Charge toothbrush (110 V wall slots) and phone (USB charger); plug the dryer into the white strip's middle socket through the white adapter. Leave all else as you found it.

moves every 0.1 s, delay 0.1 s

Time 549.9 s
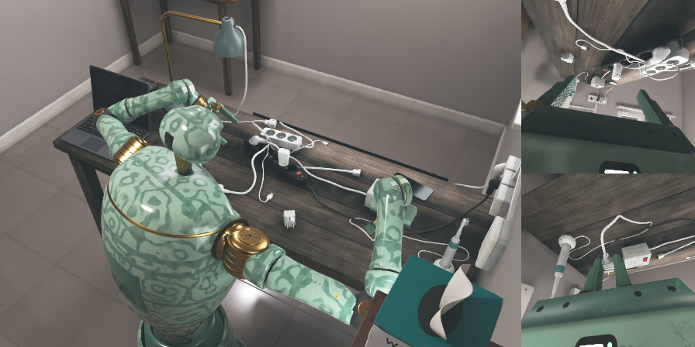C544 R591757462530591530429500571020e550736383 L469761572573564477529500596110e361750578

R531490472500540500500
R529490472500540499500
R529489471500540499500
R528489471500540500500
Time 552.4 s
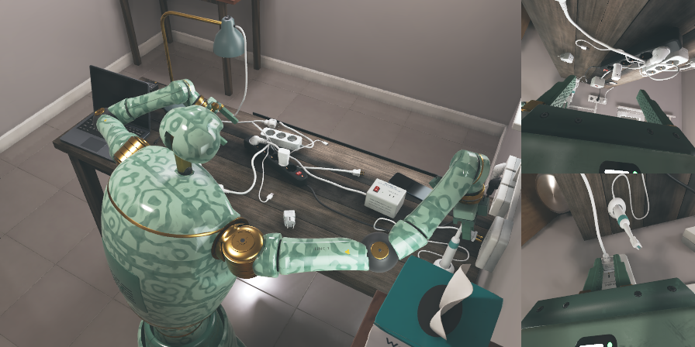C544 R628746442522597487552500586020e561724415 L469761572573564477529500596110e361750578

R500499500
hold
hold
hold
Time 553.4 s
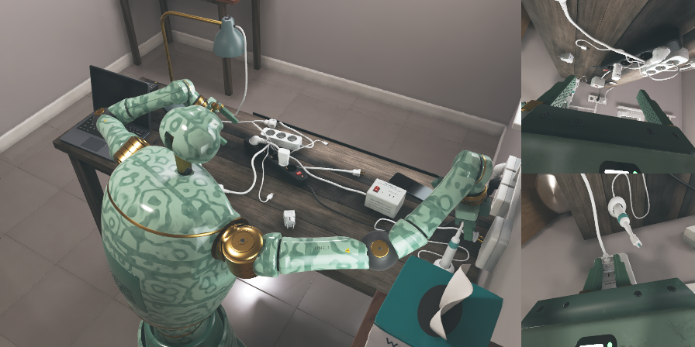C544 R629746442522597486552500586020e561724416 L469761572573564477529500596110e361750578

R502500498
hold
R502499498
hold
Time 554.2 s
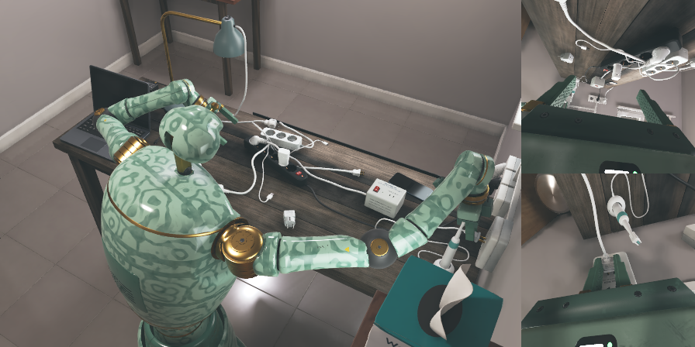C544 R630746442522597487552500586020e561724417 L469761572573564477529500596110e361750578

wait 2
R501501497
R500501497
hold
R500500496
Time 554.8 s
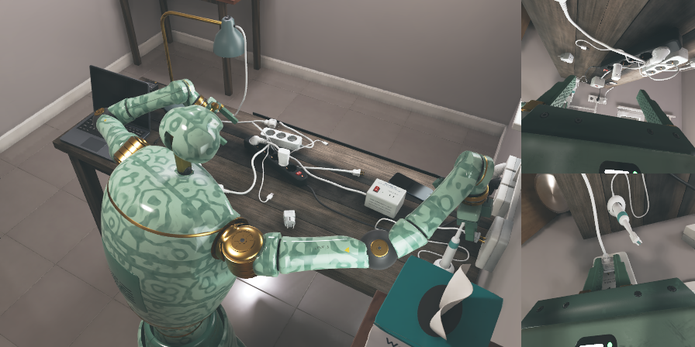C544 R630746441522597487552500586020e561724416 L469761572573564477529500596110e361750578

hold
R500500496
R500499497
R501498498
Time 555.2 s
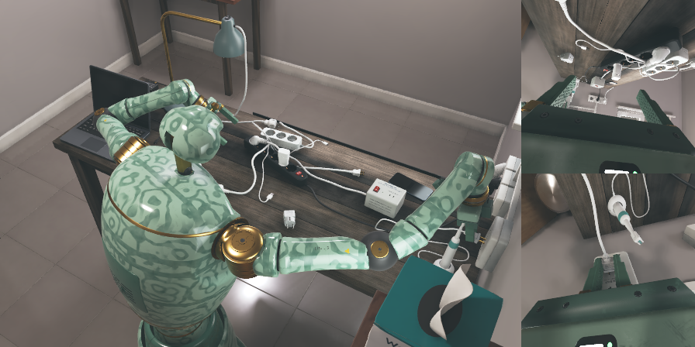C544 R630746441522597487551500586020e561724415 L469761572573564477529500596110e361750578

R501497499
R501497499
R500497499499500498500
R500498499498500496500
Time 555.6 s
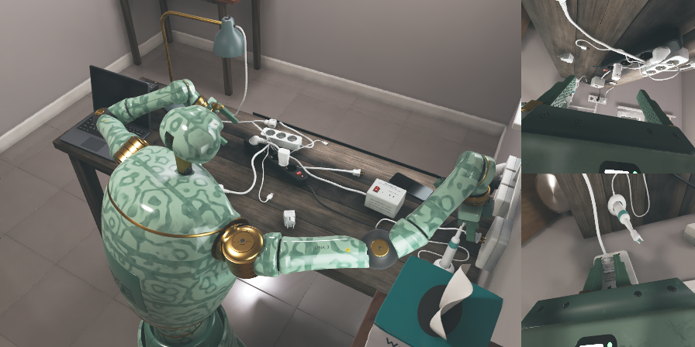C544 R630746441522597487552500586020e561723416 L469761572573564477529500596110e361750578

R501499499497500494500
R501499499497500494500
R501499499497500494500
R501499498497500495500
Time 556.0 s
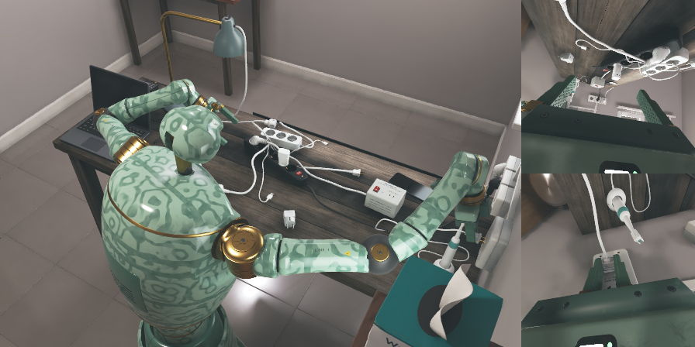C544 R630746441529594483552500586020e561725413 L469761572573564477529500596110e361750578

R501500498498500496500
hold
hold
hold
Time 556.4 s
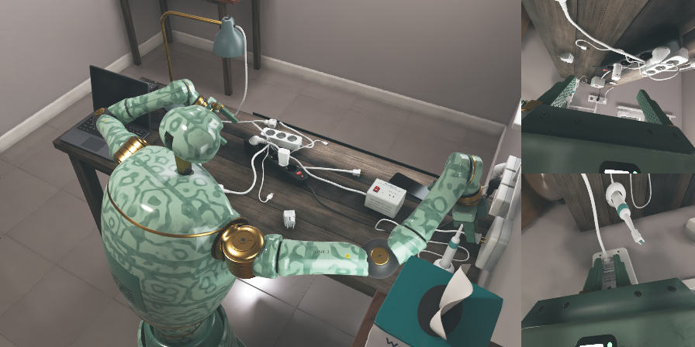C544 R631747441531593481552500586020e561726412 L469761572573564477529500596110e361750578

R502499498
R506499496
R508499494
R508499494
R507499495
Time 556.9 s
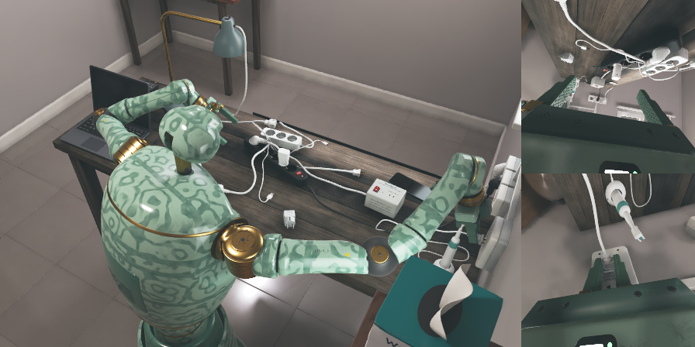C544 R632747440531593481552500586020e561726414 L469761572573564477529500596110e361750578

R508500494
R509500494
R508500494
R506500495
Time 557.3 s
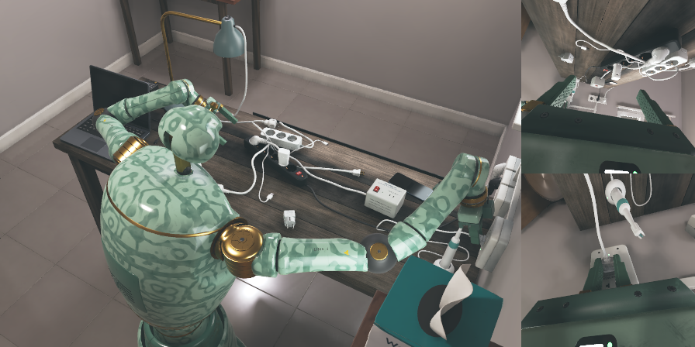C544 R633746439530594482552500585020e561726415 L468761572573564477529500596110e361750578

R507500495
hold
hold
R504500496
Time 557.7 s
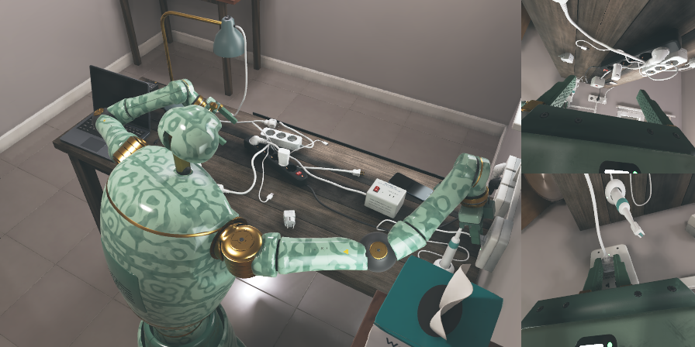C544 R633746439530594482552500585020e561725415 L468761572573564477529500596110e361750578

R501500498499500497520
R500500498
hold
hold
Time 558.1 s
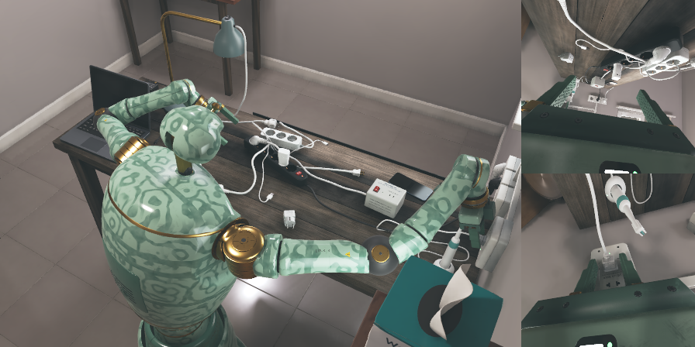C544 R634747438531593481552500585040e561726413 L469761572573564477530500596110e361750578

hold
hold
hold
hold
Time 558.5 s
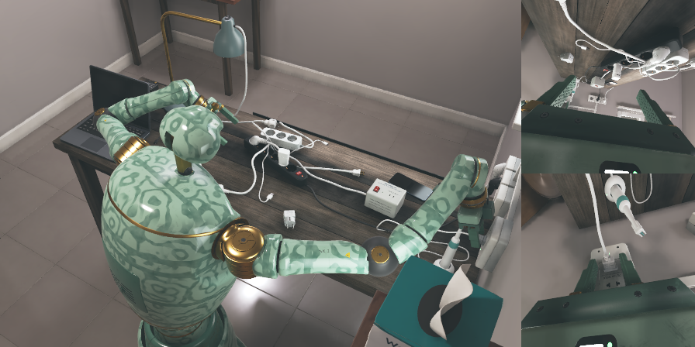C544 R633747439532593481552500585040e561726413 L469761572573564477529500596110e361750578

R496490502 L495502507501494504500
R492481504 L490506514501487510500
R485475506 L482510522502479515500
R479476506 L477514526502473519490
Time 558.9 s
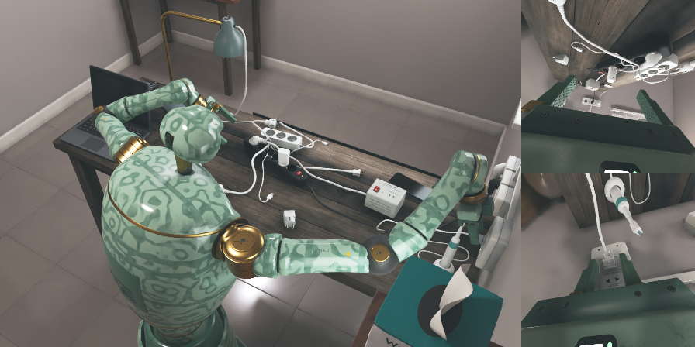C544 R631742440532593481552500585040e560723414 L467762576569571487518501598110e359745578

R474483506e495485483 L471517525500470522500
R472492505 L467519520497469523500
R477499504500500501500e495490483 L465520513495469523500e506500505
R484500503e497493489 L465520506493469522500e513502507
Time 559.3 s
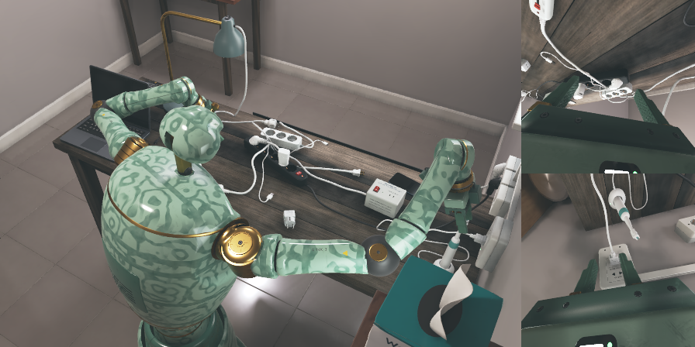C544 R621736443533593481552499585040e558719407 L454770585544589510474502597100e361743579

R492500501e498495495 L467520494490469521500e508503506
L469520484488469520500e512501507
L472517476486469518500
L475515472484470516500
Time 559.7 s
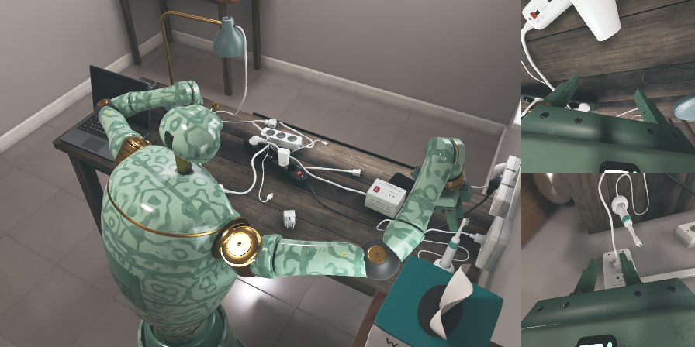C544 R618736443532593481552500586040e558718405 L441778582511599509434501575100e365743582

L481511473484474513500
L486508475486479510500
L491505480489485507500
L495503487493491504500
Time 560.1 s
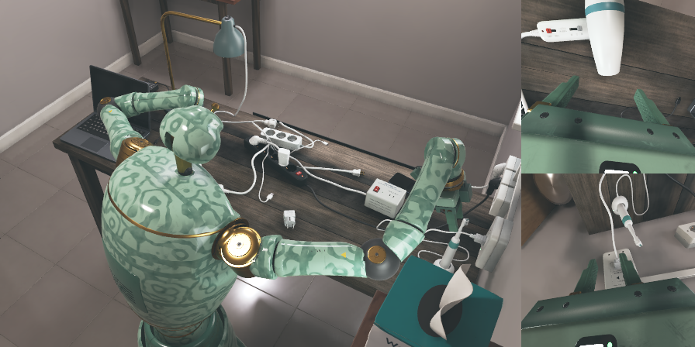C544 R618736443532593481552500586040e558718406 L434783573495600491413500550100e366742582

L498501494496496502500
L499500497
L500500499500500500500
hold
